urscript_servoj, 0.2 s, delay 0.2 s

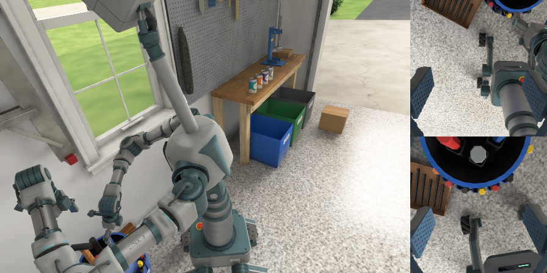R joints 86 5 -99 89 -123 81 -82, 499 68 600, 24 -5 -97, -16 -99 1, 96. L joints 103 48 -63 106 97 -115 60, 495 238 919, 0 0 -100, 0 -100 0, 96. Torso joints 171. Base. Camera -5 704 1550, 2 -82 -57, -99 4 -9
servoj([1.4987, 0.0848, -1.7293, 1.5448, -2.1406, 1.4219, -1.4251]) # right
rq_move(1) # right
servoj([1.7909, 0.8348, -1.0962, 1.8583, 1.6890, -2.0082, 1.0449]) # left
rq_move(0) # left
set_torso([0.171])
set_base([0.000, 0.000, 0.0000])

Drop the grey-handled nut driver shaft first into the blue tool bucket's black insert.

servoj([1.5020, 0.0824, -1.7261, 1.5480, -2.1311, 1.4314, -1.4238]) # right
